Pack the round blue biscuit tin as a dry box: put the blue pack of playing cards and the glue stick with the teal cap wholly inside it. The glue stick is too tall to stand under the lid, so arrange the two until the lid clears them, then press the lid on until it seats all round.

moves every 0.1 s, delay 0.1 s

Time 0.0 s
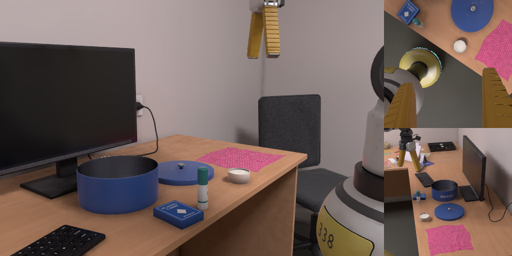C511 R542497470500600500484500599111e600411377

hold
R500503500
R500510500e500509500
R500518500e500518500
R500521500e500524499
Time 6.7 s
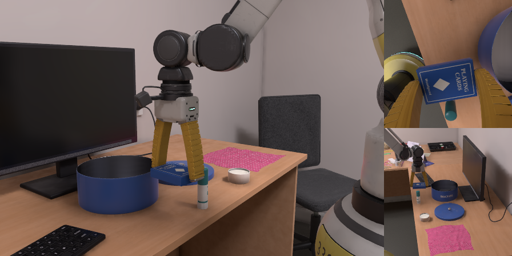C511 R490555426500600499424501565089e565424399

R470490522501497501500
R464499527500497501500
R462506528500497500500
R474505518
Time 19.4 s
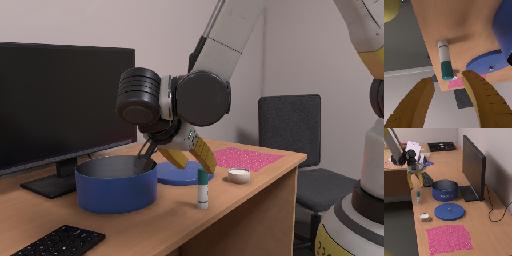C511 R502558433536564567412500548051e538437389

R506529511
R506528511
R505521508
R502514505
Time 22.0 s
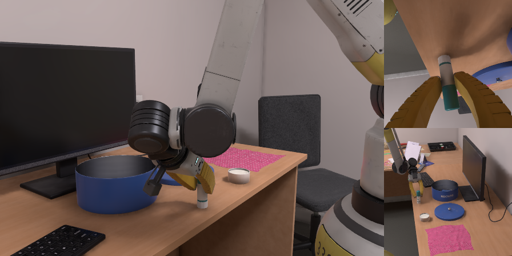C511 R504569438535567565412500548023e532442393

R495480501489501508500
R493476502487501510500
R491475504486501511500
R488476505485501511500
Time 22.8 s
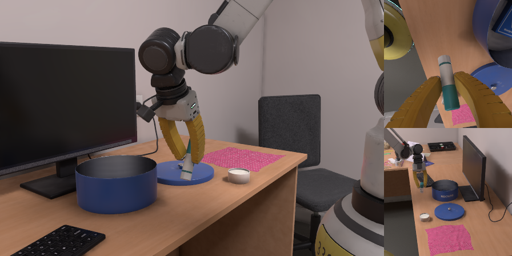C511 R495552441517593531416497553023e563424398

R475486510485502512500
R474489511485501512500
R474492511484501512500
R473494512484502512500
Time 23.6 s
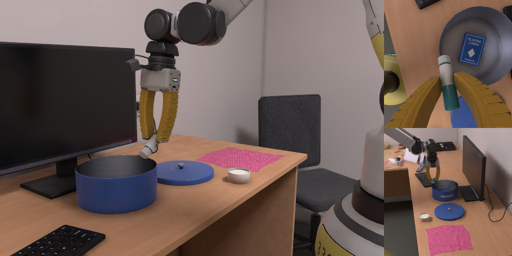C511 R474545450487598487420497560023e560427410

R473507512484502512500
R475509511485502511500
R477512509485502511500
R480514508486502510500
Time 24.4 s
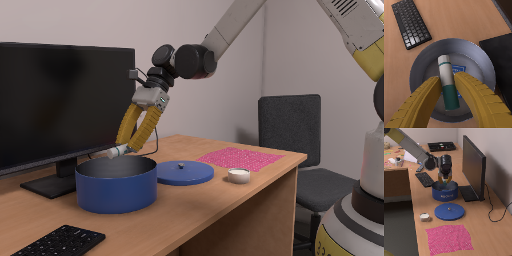C511 R457553457460579453424500565023e547442430

R498503501498500502500
hold
hold
R499506498
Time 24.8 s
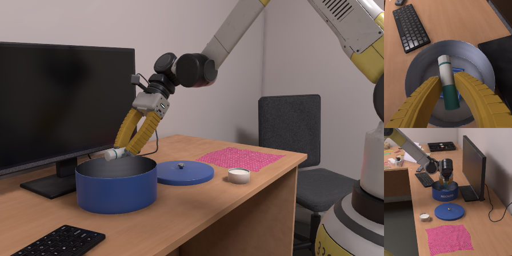C511 R456554457458576451424500565023e546443431

R497514496
R494526494
R492534492
R493535492
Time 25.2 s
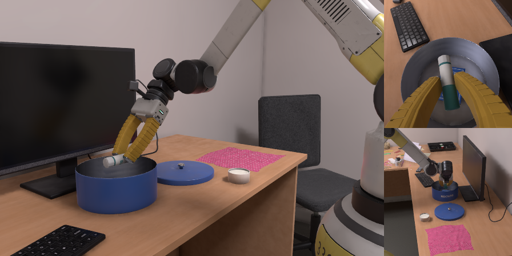C511 R455562455458576451424500565023e542448434

R494531493
R497520496
R499511499500500499517
R501504500
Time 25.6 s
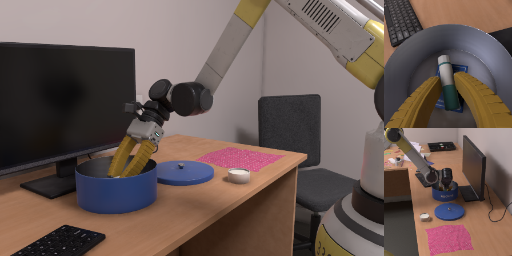C511 R452573453458576451424500565023e537453436

hold
hold
hold
hold
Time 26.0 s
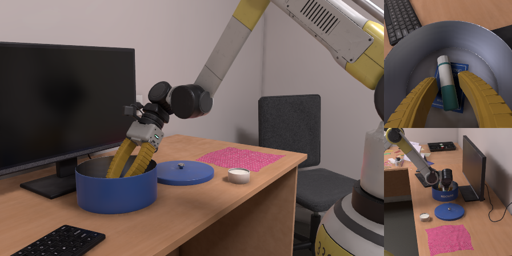C511 R453574453458576451424500565039e537454436

hold
hold
hold
hold
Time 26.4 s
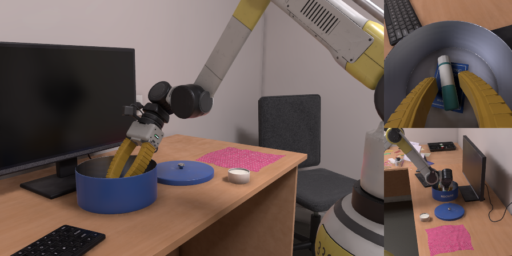C511 R453574453458576451424500565039e537454436

R501496501501500499500
R502491503502500499500
R504482504504500497500
R505473506505500496500
R508463508507500494500
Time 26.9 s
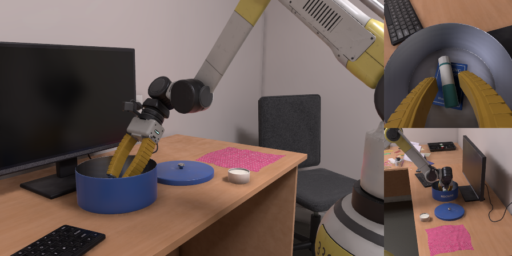C511 R454569454461580454424500565039e540448433

R510459512509500493500
R514463516510500492500
R517472519510500492500
R521485525510500491500
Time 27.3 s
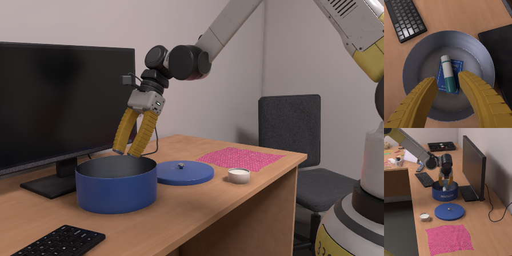C511 R459553460469588464424500565039e549438425

R524496530510500491503
R527510535510500491500
R531519538510501492500
R532523540510501491500
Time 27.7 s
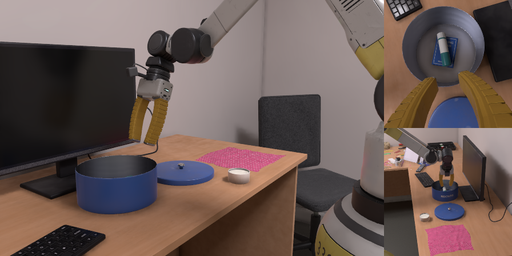C511 R469553473481595477424500565040e551438427

R533524541510500491500
R530523539510500491500
R530522536510500492500
R525519531509500492500
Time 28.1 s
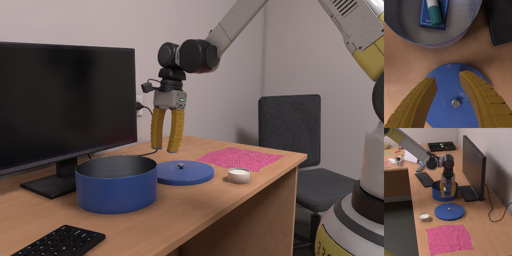C511 R482562489492599490424500565042e550441432

R520516526507500494500
R513511518505500496500
R509506511504500497500
R504503504
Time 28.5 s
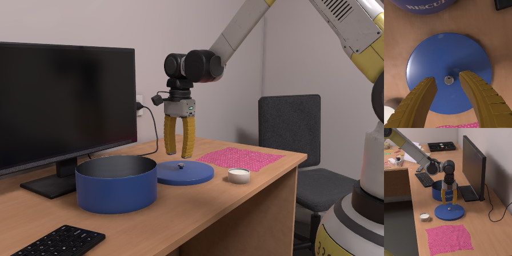C511 R489568499499600499424500565042e550443435

hold
hold
R500500500
hold
R500504500
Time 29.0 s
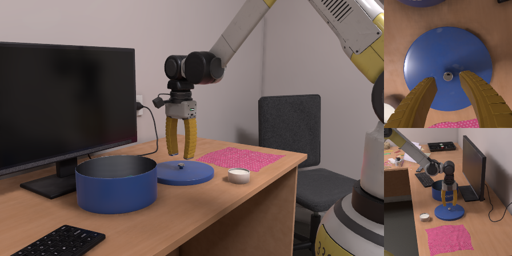C511 R490569499500600500424500565042e549443435

R500509500
R500516500
R500519500
R500518500
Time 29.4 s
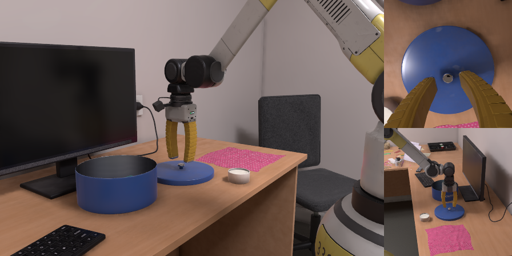C511 R490573499500600500424500565042e547446437

R500512501
R500506500
hold
hold
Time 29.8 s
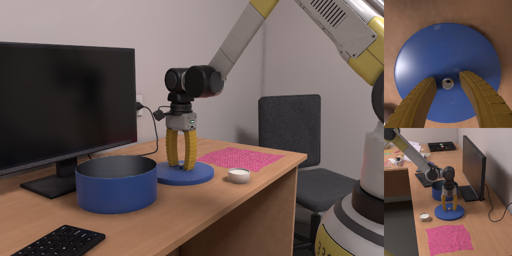C511 R490578499500600500424500565042e546448439

R500500500500500500460
R500500500500500500460
R500500500500500500460
R500500500500500500460
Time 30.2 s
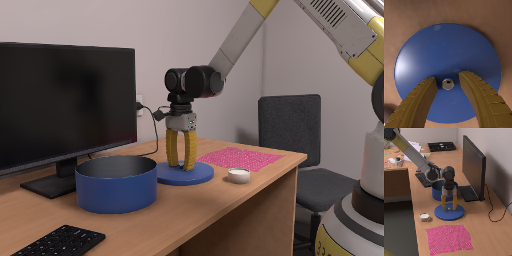C511 R490578499500600500424500565022e546448439

hold
hold
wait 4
R500495500
R500490500
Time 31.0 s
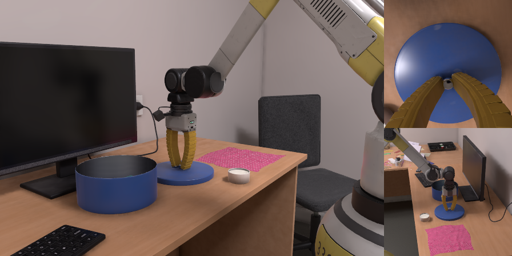C511 R490578499500600500424500565015e546448438

R500481500
R500473500
R500464499
R498458497
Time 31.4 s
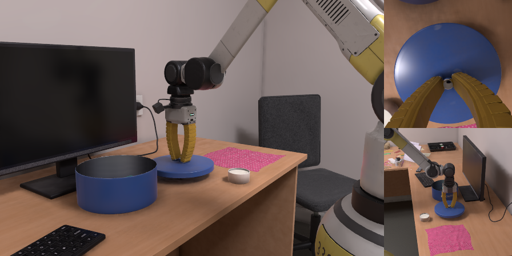C511 R490569499500600500424500565015e550443435

R493459492
R488465485
R482474477
R477482471
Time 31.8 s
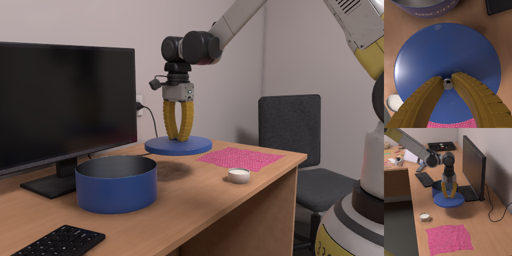C511 R486553495500600500424500565015e554436427

R471491465
R467496461
R466498459
R466498458
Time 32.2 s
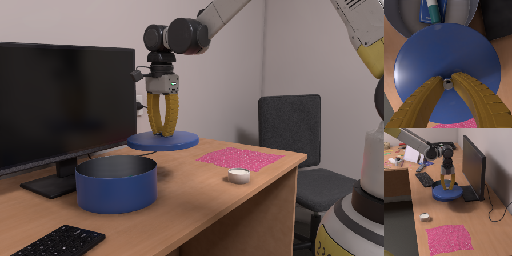C511 R474549480500600501424500565015e550435420

R466498458
R467499458
R470502463
R473505467
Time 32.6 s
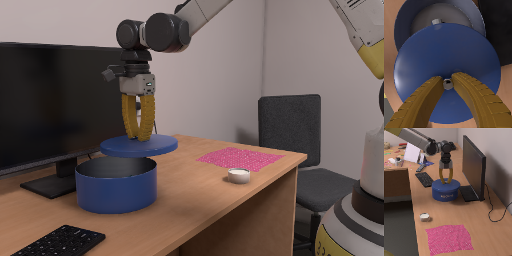C511 R461549463500600501424500565015e545436415

R478507474
R485507481
R492507490
R495507495
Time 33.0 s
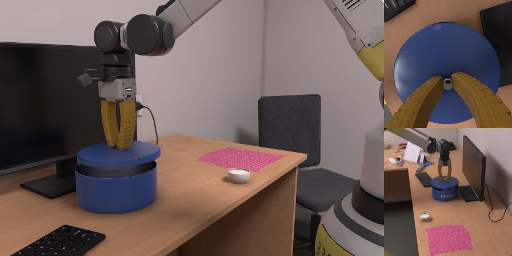C511 R453552453500600501424500565015e541438413

hold
R500501500
hold
hold
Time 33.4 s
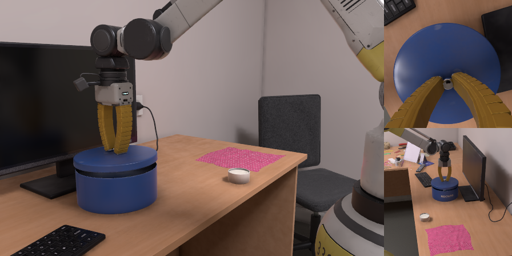C511 R452553452500600500424500565015e540439413

R500502500
R500505500
R500508501
R500510501
R500510500
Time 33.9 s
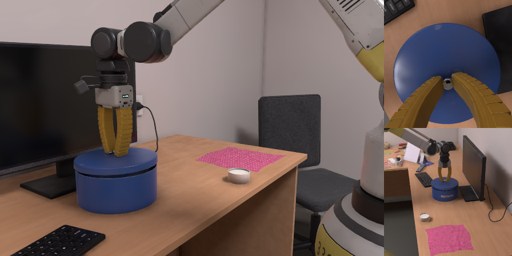C511 R452556452500600500424500565015e539440413

R500510500
R500509500
R500509500
R500509500
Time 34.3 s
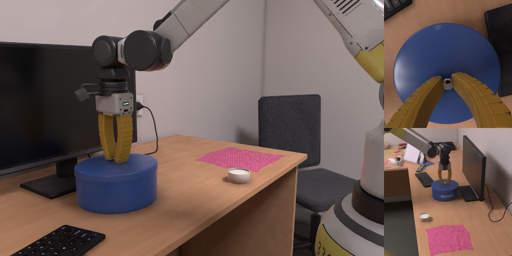C511 R452560452500600500424500565015e537441414

R500510500
R499511500
R499512500
R499512500
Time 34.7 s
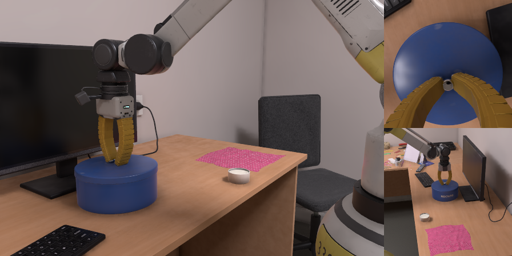C511 R452561452500600500424499565014e536442414

hold
hold
R499505500500500500525
R499500500
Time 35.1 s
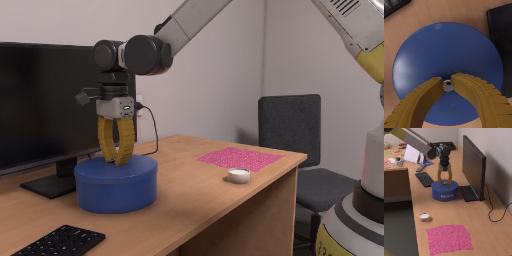C511 R452561452500600500424499565014e536442414

R499500500
R499500500
R499495500
R500488500
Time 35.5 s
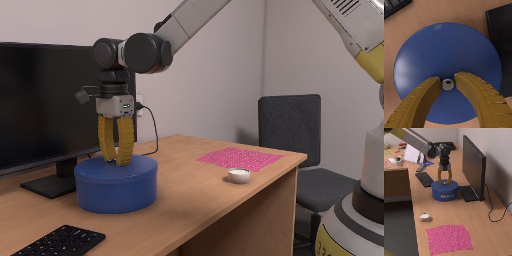C511 R452560452500600500424499565040e537441414

R500472500
R501458500
R500451500
R500452500
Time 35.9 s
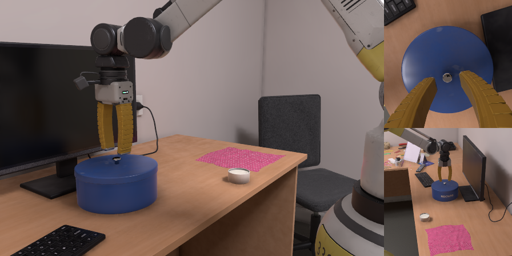C511 R452547452500600500424500565043e543436411

R500464500
R500477500
R500489500
hold
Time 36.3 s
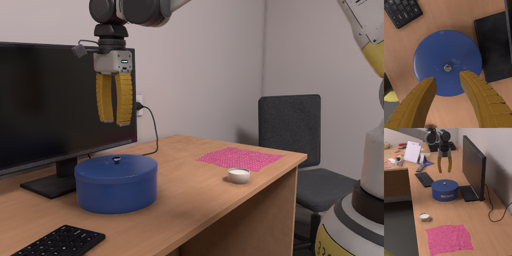C511 R452534452500600500424500565043e547433410

hold
hold
hold
hold
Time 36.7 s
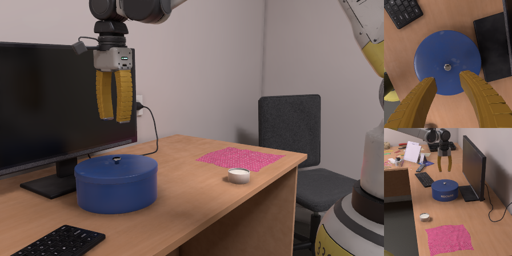C511 R452534452500600500424499565043e547433410

hold
hold
hold
hold
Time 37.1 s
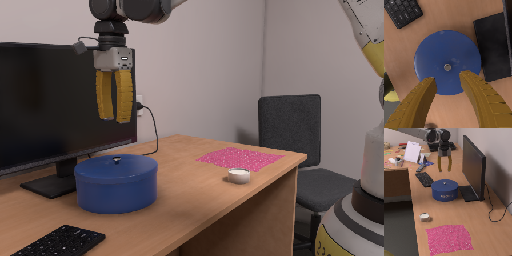C511 R452534452500600500424499565043e547433410

done
